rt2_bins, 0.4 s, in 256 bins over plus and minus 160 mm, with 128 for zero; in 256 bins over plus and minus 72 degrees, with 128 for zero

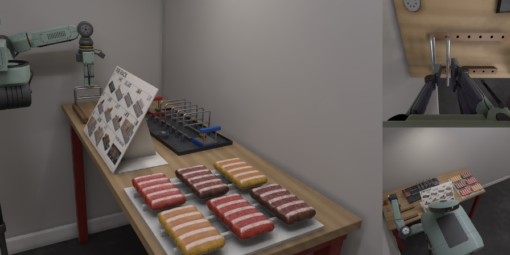R 545 344 131, 0 -1 -100, 5 -100 1, 20. Base. Camera 276 -1334 505, 42 84 -34, 90 -43 5

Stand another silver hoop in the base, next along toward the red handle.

0 128 128 116 128 128 128 213 128 128 128
